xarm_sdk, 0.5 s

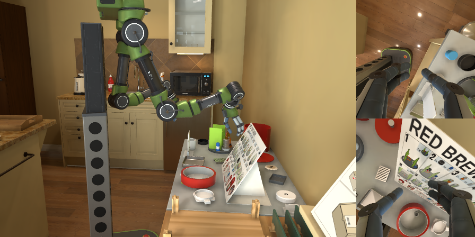R 591 -208 232, 27 -1 -96, 35 -93 11, 51, tips 0 -35 145, 12 33 146, -12 34 147. L 365 338 183, -9 0 -100, 100 -1 -9, 23, tips 0 21 146, 12 -19 146, -12 -19 147. Base. Camera -34 -1609 656, 22 95 -23, 98 -22 1
right.set_servo_cartesian([590.9, -207.5, 232.5, 173.4, -14.3, 22.0])
right.set_gripper_position(342)
right.move_thumb(0.0, -34.6, 145.3)
right.move_index(11.5, 32.9, 146.3)
right.move_middle(-11.5, 33.6, 147.0)
left.set_servo_cartesian([364.7, 338.3, 183.5, -174.6, 0.3, 89.2])
left.set_gripper_position(153)
left.move_thumb(0.0, 20.8, 145.6)
left.move_index(11.5, -18.9, 146.5)
left.move_middle(-11.5, -19.3, 146.8)
base.move(0.0, 0.0, 0.0)

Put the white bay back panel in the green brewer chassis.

right.set_servo_cartesian([588.7, -215.2, 231.7, 173.8, -14.6, 21.9])
right.set_gripper_position(343)
right.move_thumb(0.0, -34.7, 145.0)
right.move_index(11.5, 32.3, 147.0)
right.move_middle(-11.5, 33.8, 147.1)
left.set_servo_cartesian([362.7, 331.1, 186.5, -174.7, -0.1, 89.2])
left.set_gripper_position(152)
left.move_thumb(0.0, 20.3, 144.9)
left.move_index(11.5, -19.1, 146.4)
left.move_middle(-11.5, -19.1, 146.1)
base.move(-14.4, -59.0, -14.4)
